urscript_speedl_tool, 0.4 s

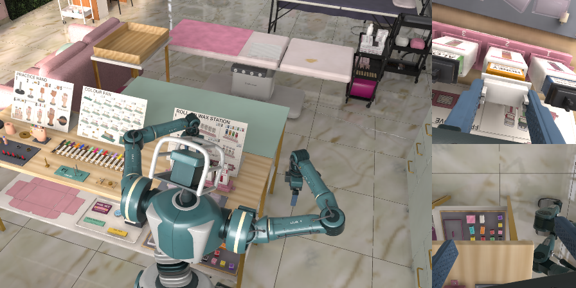R 379 1225 1174, 2 100 0, -9 0 -100, 110. L -76 1301 1509, -1 100 0, -95 -1 31, 47. Base. Camera 1466, 2 63 77, 100 -4 0

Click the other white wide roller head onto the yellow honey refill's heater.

speedl(in_tool([0.000, 0.000, 0.000, 0.00, 0.00, 0.00]), a=5) # right
rq_move(0) # right
speedl(in_tool([0.002, -0.001, 0.031, 0.02, 0.01, 0.00]), a=5) # left
rq_move(167) # left
set_base([0.000, 0.000, 0.000])
